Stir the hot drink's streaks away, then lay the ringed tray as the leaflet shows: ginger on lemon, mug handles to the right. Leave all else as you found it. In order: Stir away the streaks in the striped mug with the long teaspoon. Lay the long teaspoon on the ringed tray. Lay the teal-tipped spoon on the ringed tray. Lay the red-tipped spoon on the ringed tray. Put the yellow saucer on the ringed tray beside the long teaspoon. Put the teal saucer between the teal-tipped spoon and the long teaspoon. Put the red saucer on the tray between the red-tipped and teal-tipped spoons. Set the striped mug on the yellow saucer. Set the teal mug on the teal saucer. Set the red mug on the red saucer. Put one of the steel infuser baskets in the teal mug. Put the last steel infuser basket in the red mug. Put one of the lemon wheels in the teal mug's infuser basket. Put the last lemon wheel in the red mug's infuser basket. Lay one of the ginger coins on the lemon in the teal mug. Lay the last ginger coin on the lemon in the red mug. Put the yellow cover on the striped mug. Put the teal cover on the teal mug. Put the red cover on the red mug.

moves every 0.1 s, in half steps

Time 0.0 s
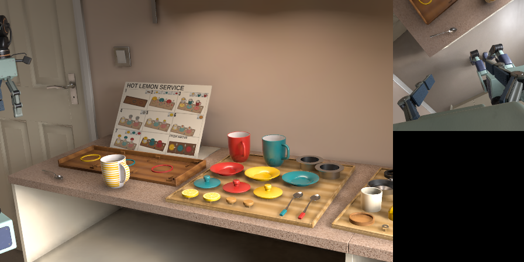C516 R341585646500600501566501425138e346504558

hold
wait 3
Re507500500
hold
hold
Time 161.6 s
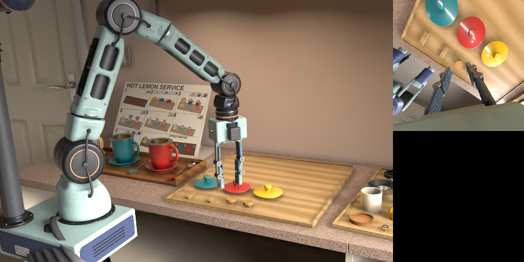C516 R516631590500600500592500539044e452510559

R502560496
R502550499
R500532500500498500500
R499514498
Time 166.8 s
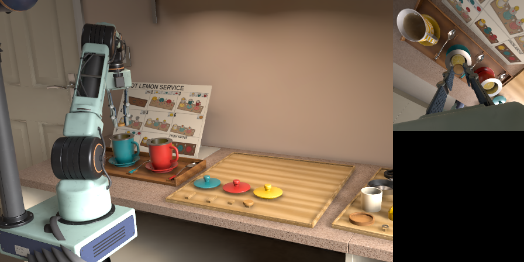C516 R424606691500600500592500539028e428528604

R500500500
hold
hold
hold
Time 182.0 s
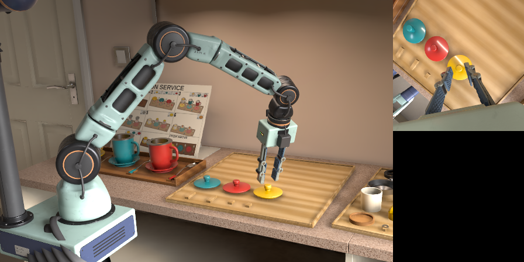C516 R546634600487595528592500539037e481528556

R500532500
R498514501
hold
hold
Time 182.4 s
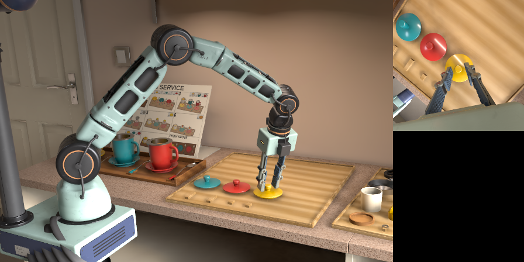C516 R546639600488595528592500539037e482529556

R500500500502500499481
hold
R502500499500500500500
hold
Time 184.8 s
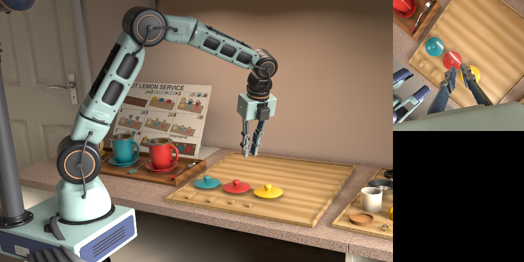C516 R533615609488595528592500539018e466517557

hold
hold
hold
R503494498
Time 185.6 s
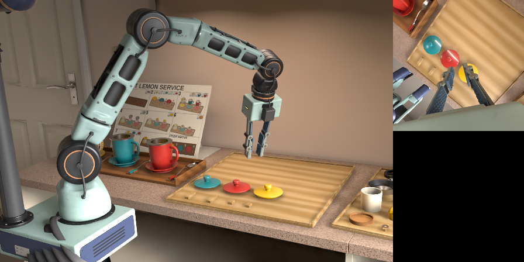C516 R538616606488595528592500539032e470519556

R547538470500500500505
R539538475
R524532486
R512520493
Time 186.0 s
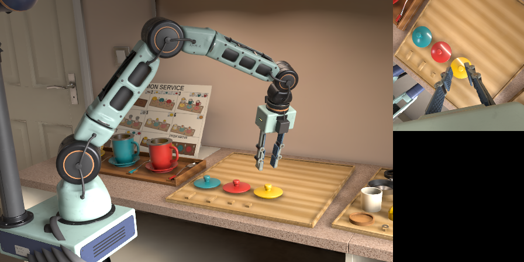C516 R546624601487595528592501539037e477524556

R505510497
hold
R498502501
hold
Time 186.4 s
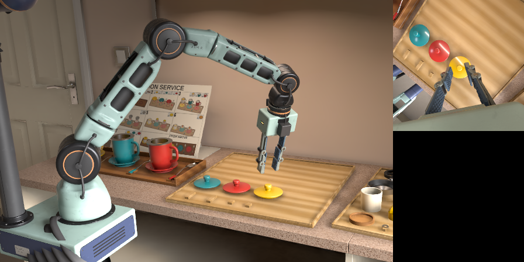C516 R546625601488595528592500539037e478525556

hold
hold
R499516498
R500532496
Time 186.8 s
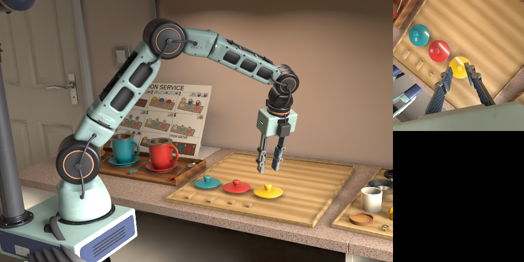C516 R546626601488595528592500539037e478525556

R500548496
R501552497
R499546498
R500530500
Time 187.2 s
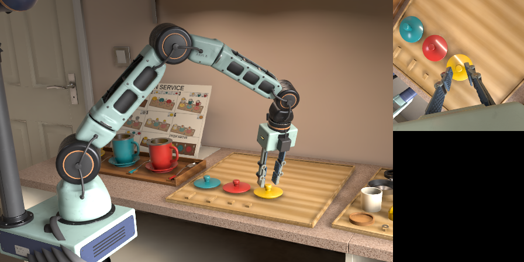C516 R546637600487595528592501539037e482528556

R500514500
hold
hold
R500500500502500499480
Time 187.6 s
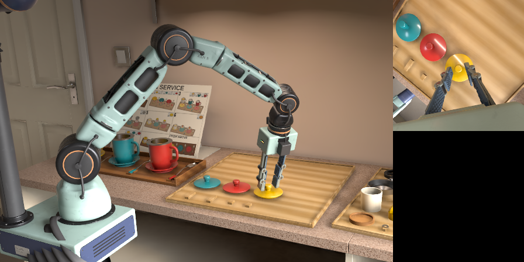C516 R546638600488595528592500539037e482529556

hold
R500500500500500500500
hold
hold
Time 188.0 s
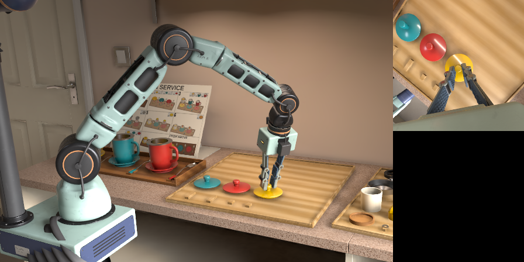C516 R546638600488595528592500539020e482529556

hold
R500484500
R498462501
R491436508
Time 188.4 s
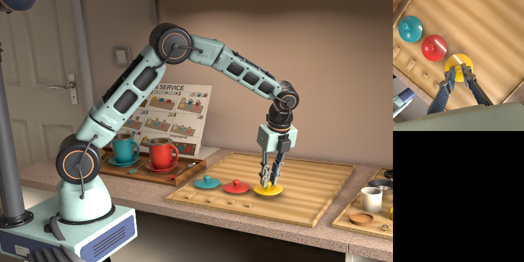C516 R546635600488595528592500539020e481527555

R479418515
R459418529
R442426540
R430442550
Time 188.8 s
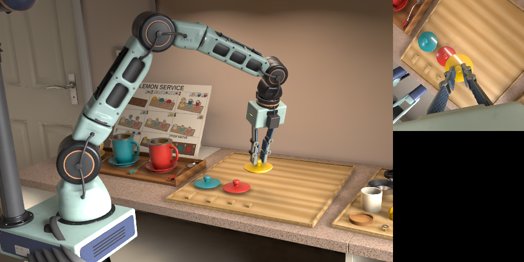C516 R538618606488595529592500539020e470519556

R419454556
R415470556
R414478559
R412486560
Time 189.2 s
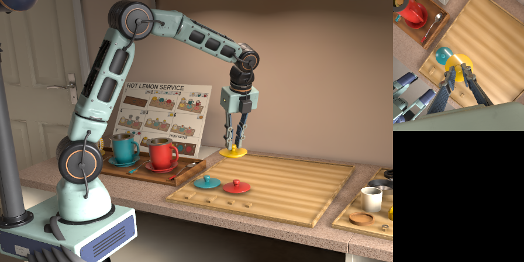C516 R519610619488595529592499539020e457512557

R412490560
R411492561
R414492559
R411492561
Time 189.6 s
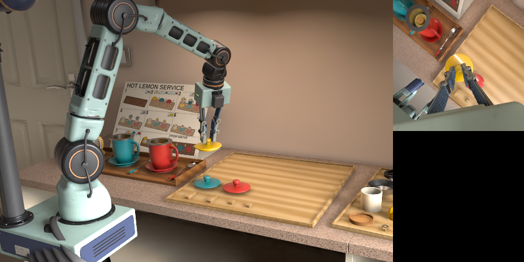C516 R500608633488595529592500539020e448509559

R411492561
R412492560500500500500
R414492559
R412492560
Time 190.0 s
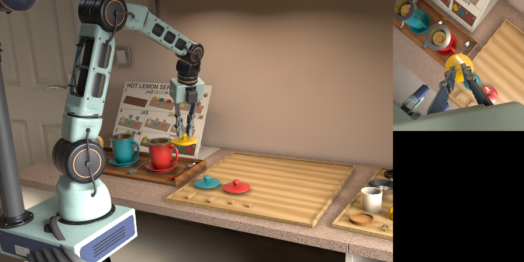C516 R481607646488595528592500539020e441507561

R410492564
R413492562
R412490563
R411492561
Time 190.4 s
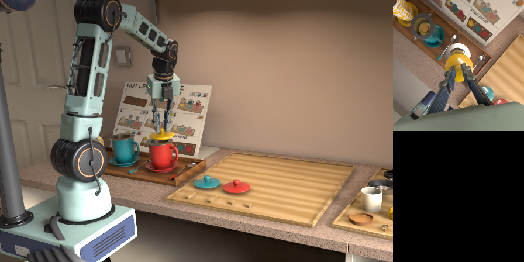C516 R461605661488595528592500539020e438508565

R412492560
R412492560
R411492561
R411492561500500500500
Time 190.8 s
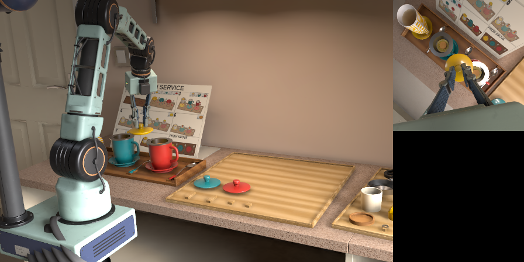C516 R442603674488595528592500539020e436510572

R412492560
R411492561
R412492563
R410492564
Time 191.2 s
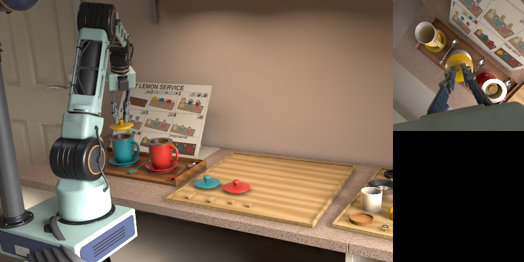C516 R423601688488595528592500539020e433514583

R410494564
R411492561
R411492561
R412492560
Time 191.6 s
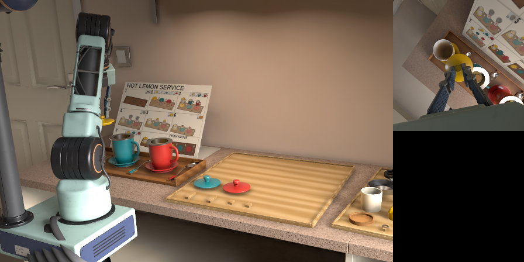C516 R404600701488595528592500539020e427521596

R414492559
R433494548
R451496535
R473498521
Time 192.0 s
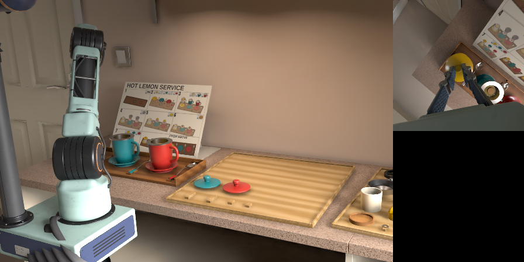C516 R388599712488595528592500539020e418531608

R488498507
R497498502
hold
hold
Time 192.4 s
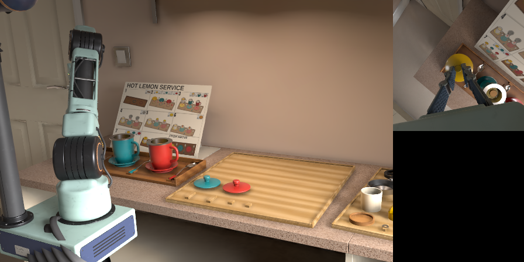C516 R387599713488595528592500539020e417532609

R500498500
hold
hold
R500512500
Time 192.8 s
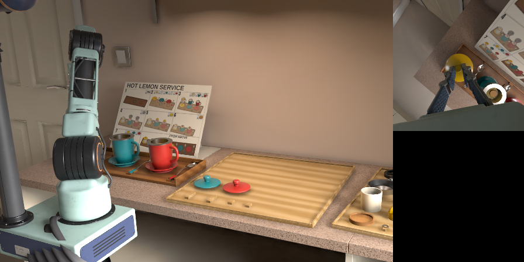C516 R387598713488595528592500539020e417532609

R502528499
R502544499
R502548499
R502546499
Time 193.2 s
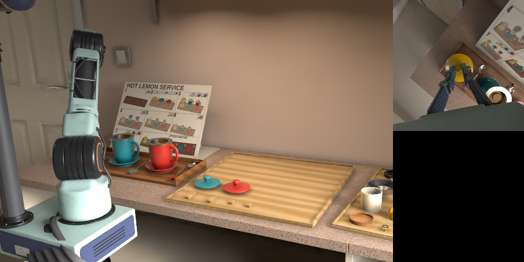C516 R387607713488595528592500539020e418533609

R502536499
R500528500
R500518500
R500510500
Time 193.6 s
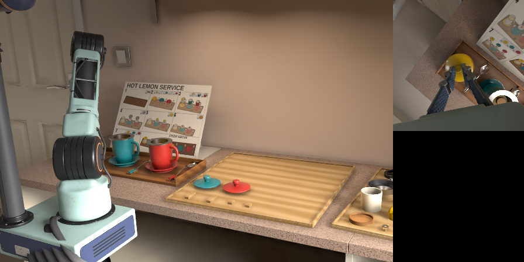C516 R387613713488595528592500539020e418533610

R502504499
hold
hold
R500500500500500500500
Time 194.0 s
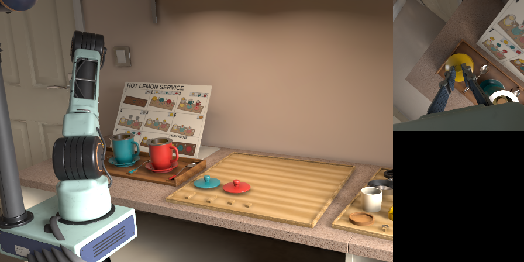C516 R387613713488595529592500539020e418533610

hold
hold
hold
R500500500500500500513
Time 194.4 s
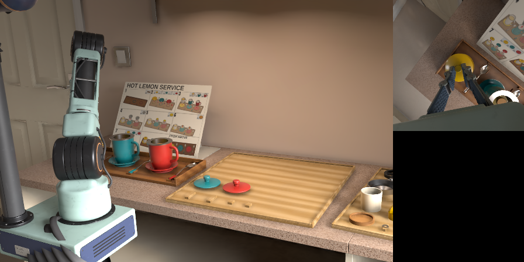C516 R387613713487595529592500539020e419533610

hold
hold
hold
hold
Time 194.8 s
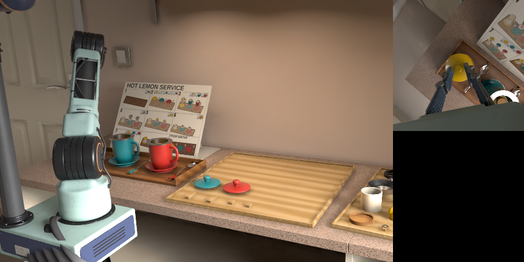C516 R387613713487595529592500539033e419533610

hold
R503488498499500498500
R510476494
R531478477497500499500
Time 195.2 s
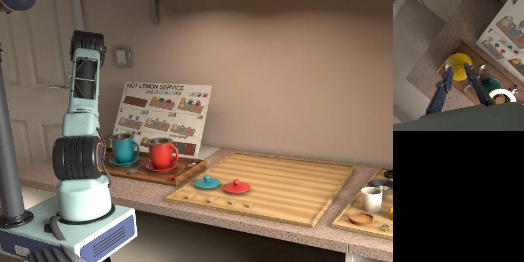C516 R388611713488595529592500539033e419532609

R555488459495500499500
R573494446495500499500
R583500436494500497500
R590502432494500497500
